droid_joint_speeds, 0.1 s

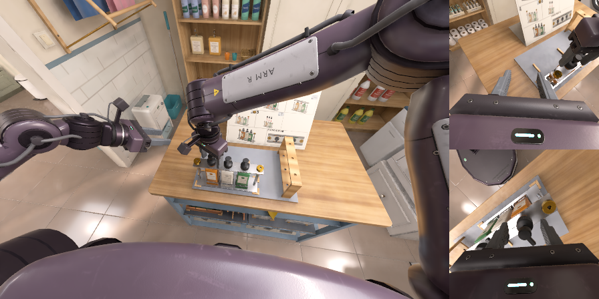R joints 128 -12 -125 92 -45 36 -133, 426 99 1059, 0 0 -100, 51 86 0, 62. L joints 128 107 -122 132 -51 6 -101, 454 274 1125, 59 -50 -64, -65 -76 0, 50. Torso joints 807. Base. Camera 129 13 1511, 61 8 -79, 13 -99 0

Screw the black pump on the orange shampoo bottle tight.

[0.27, -0.16, -0.30, 0.06, 0.57, 0.17, -1.66, 0.77, 0.00, 0.00, 0.00, 0.00, 0.00, 0.00, 0.00, 0.55, 0.000, 0.000, 0.000, 0.00]
